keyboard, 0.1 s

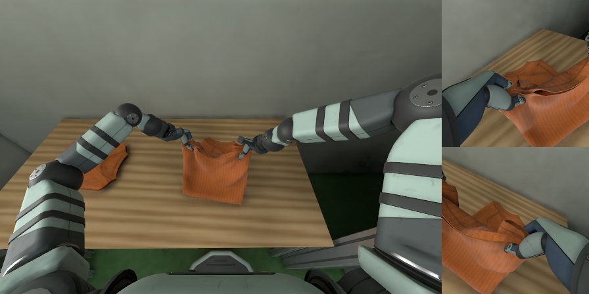R 79 539 378, -45 88 -16, 13 24 96, 0, tips 12 28 105, 18 40 105, 3 41 106, -10 39 103. L -119 538 416, 43 85 -30, -20 -23 -95, 0, tips 13 -32 105, 18 -42 106, 3 -41 107, -10 -38 102. Base. Head 0 52. Camera 763, 0 79 61, 100 0 0

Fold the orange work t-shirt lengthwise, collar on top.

R> d1 f5 w5 L> d1 f5 w5
